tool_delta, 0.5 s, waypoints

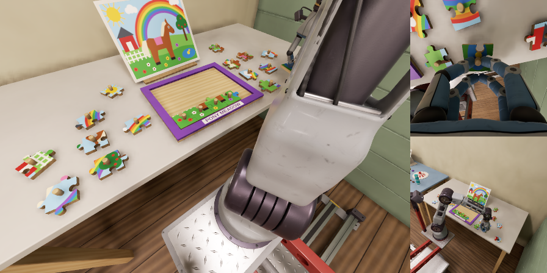R 329 264 526, 1 100 0, 92 -1 40, 8, tips 18 -12 147, 18 11 147, -18 6 146, -18 -6 146. Base. Camera 328, 0 79 61, 100 0 0

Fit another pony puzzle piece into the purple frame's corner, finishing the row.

R496424482500501413492t500506498i500492497m500494498r500506498 B500499500
